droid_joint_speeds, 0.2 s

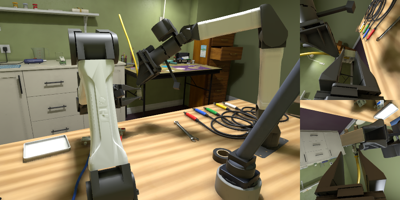R joints 34 7 97 24 82 6, 435 -14 184, 58 55 -60, -58 80 17, 39. L joints 16 31 118 -55 13 98, 402 22 156, -5 -100 -1, -20 2 -98, 27. Camera -194 421 363, 76 -58 -31, -60 -80 2

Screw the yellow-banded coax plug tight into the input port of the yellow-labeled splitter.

[-0.42, 0.14, -0.09, -0.06, -1.38, -0.89, 0.48, 0.00, 0.00, 0.00, 0.00, 0.00, 0.00, 0.77]
